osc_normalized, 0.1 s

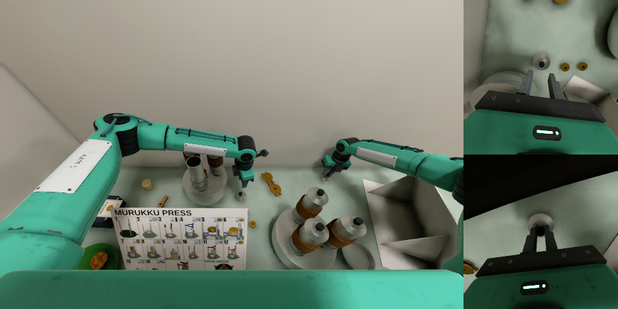R 623 -515 35, -1 1 -100, -11 -99 -1, 16. L 515 -51 135, 2 -1 -100, -96 -27 -2, 33. Base. Head 0 47. Camera 136 -3 719, 68 0 -73, 0 -100 0

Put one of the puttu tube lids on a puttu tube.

[0.001, 0.000, 0.016, 0.000, 0.000, 0.000, 1.00, 0.001, 0.001, 0.007, 0.000, 0.000, 0.000, 0.41, 0.000, 0.000, 0.000, 0.000, 0.000]
